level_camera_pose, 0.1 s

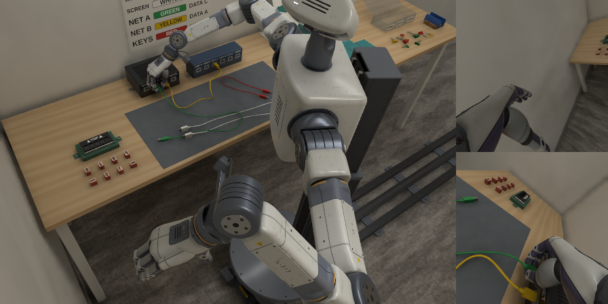R -250 1048 1270, -4 100 -3, -85 -5 -52, 8, tips 16 35 124, 24 58 125, 7 59 125, -10 43 56, -22 42 51. L -70 668 319, 0 100 0, 100 0 5, 96, tips 15 12 123, 21 -106 124, 4 -106 125, -13 -107 122, -28 -104 102. Base. Camera 1097, 3 75 66, 100 -4 0
R438762568496600497415495448008t500500500i500500500m500500500r500500500l500500500 L483667330500600500600500505096t500500500i500500500m500500500r500500500l500500500 B500500500

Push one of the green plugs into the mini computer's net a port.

R437762568496600497415495448000t503528488i497487495m498488494r500499500
